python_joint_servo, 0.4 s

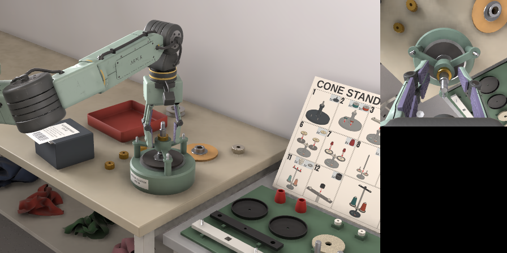R joints 105 106 -77 111 109 -96 -47, 528 -318 918, 0 0 -100, 83 -56 0, 54. Torso joints 592. Base. Camera -433 -1293 1571, 67 62 -42, 69 -73 2
arm.servo_j([1.833, 1.843, -1.343, 1.942, 1.910, -1.675, -0.820])
arm.gripper.move(0.054)
torso.move(0.592)
base.move(0.000, 0.000, 0.000)

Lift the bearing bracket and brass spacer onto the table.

arm.servo_j([1.834, 1.835, -1.352, 1.950, 1.899, -1.668, -0.808])
arm.gripper.move(0.030)
